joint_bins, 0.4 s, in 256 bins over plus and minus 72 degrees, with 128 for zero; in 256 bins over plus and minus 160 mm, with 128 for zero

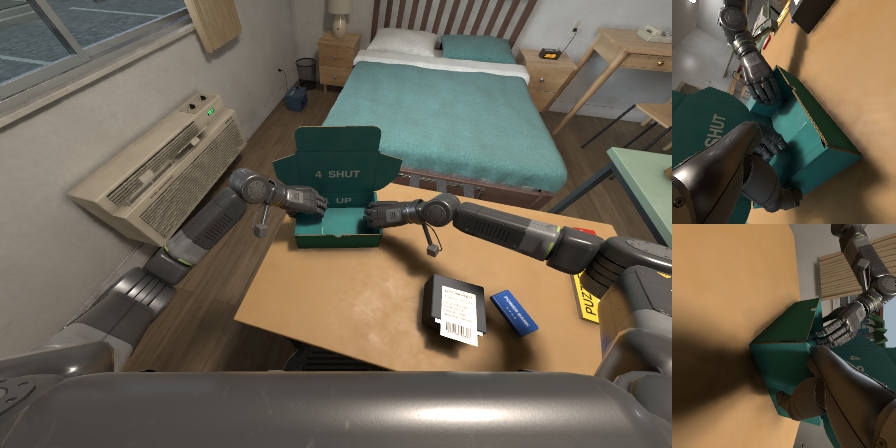R joints 57 50 -83 97 87 -25 -79, 493 -130 829, 60 11 -79, -17 99 1, 5, tips 12 40 123, 21 61 124, 4 59 124, -12 59 121, -27 58 109. L joints 37 30 -41 96 63 -65 -55, 491 88 859, 34 -1 -94, -6 100 -3, 60, tips 15 -10 124, 21 -87 125, 4 -84 125, -12 -84 121, -27 -85 109. Torso joints 329. Base. Head 0 54. Camera 71 0 1410, 57 0 -82, 0 -100 0

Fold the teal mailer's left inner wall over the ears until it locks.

128 128 128 128 128 128 128 1 128 128 128 128 128 128 128 128 128 128 128 128 128 128 128 123 132 121 137 107 137 123 124 128 120 128 128 126 128 128 133 128 128 133 128 127 134 128 128 128 128 128 128 128
